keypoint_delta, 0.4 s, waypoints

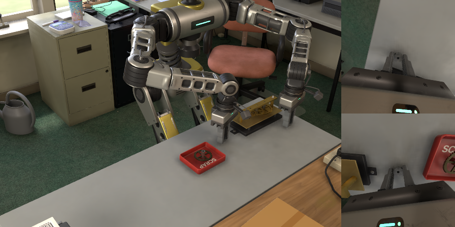R 184 839 1162, 0 100 0, -56 0 -83, 25. L 434 839 1261, 0 100 0, -64 0 -77, 23. Base. Camera 1634, 0 54 84, 100 0 0

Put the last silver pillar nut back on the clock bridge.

R515459515486499479513499519 L492458511516500517485500482 B500500500
